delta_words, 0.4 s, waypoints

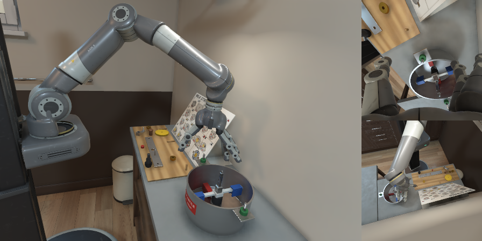R 124 368 655, -5 100 0, 98 5 -17, 152, tips 0 -90 176, 30 124 157, 0 87 178, -30 124 157. Camera 525, 3 36 93, 100 -9 0

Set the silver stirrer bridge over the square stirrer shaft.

R left 50 away 60 tipaway 0 close 32t500516499i500499501m500481499r500500500
